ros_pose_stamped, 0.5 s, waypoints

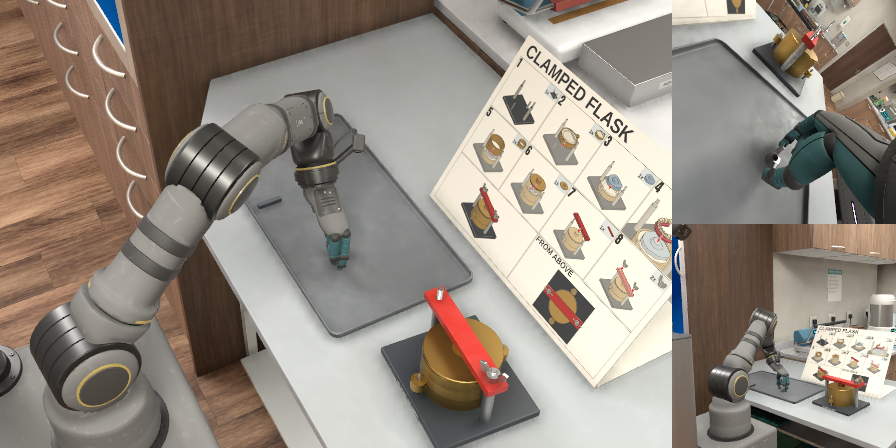R 453 127 23, 0 0 -100, -20 -98 0, 21, tips 13 15 104, 13 61 105, 5 36 62. Base. Camera 27 -698 1038, 32 62 -72, 89 -46 0
pose: {position: {x: 0.4531, y: 0.1267, z: 0.0230}, orientation: {x: 0.995, y: -0.103, z: 0.000, w: 0.000}}
gripper: {position: 0.0209}
thumb: {thumb_x: 0.0127, thumb_y: 0.0153, thumb_z: 0.1043}
index: {index_x: 0.0126, index_y: 0.0613, index_z: 0.1054}
middle: {middle_x: 0.0054, middle_y: 0.0364, middle_z: 0.0619}
base: {forward: 0.0000, left: 0.0000, turn_left: 0.000}

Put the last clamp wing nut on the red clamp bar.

pose: {position: {x: 0.4567, y: 0.1130, z: 0.0416}, orientation: {x: 0.998, y: -0.061, z: 0.000, w: 0.001}}
gripper: {position: 0.0042}
thumb: {thumb_x: 0.0129, thumb_y: 0.0281, thumb_z: 0.1023}
index: {index_x: 0.0137, index_y: 0.0498, index_z: 0.1032}
middle: {middle_x: 0.0054, middle_y: 0.0364, middle_z: 0.0563}
base: {forward: 0.0001, left: -0.0008, turn_left: -0.001}
